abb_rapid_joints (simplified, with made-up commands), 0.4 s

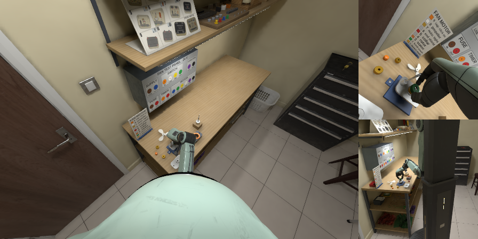R joints 1 3 95 27 -67 -61, 585 78 82, 19 -10 -98, 61 79 4, 12, tips 19 34 149, 20 78 150, 8 53 79, -14 50 70. Torso joints 783. Base. Head 5 52. Camera 105 7 956, 61 5 -79, 9 -100 0
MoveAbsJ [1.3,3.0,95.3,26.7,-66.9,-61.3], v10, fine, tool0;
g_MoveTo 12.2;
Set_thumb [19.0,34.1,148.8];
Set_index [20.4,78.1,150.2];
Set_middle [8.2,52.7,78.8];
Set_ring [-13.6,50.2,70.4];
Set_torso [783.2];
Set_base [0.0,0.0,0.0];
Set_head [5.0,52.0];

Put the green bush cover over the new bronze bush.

MoveAbsJ [1.7,2.9,95.3,26.9,-66.8,-61.8], v10, fine, tool0;
g_MoveTo 0.0;
Set_thumb [19.2,39.0,147.6];
Set_index [21.0,72.2,148.7];
Set_middle [8.2,53.3,78.5];
Set_ring [-13.6,50.6,70.0];
Set_base [-0.1,0.0,0.0];
Set_head [5.1,52.0];
